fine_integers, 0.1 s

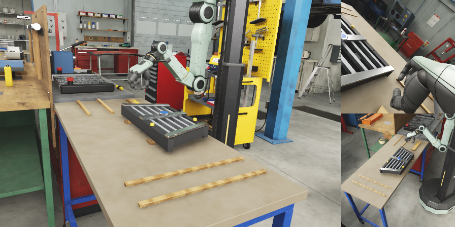R 399 270 121, 8 5 -100, 70 70 10, 13, tips 22 33 129, 23 79 131, 8 52 89, -13 48 80. Base. Camera 206 1646 398, 1 -96 -28, -100 -3 5
39879,27041,12081,11801,28450,1227,1325,2183,3326,12884,2310,7916,13050,832,5207,8921,-1343,4838,7964,0,0,0

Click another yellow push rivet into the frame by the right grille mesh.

41106,22860,10958,11456,28623,1297,1324,2190,3257,12828,2375,7949,13050,832,5256,8883,-1344,4850,7893,1,0,1
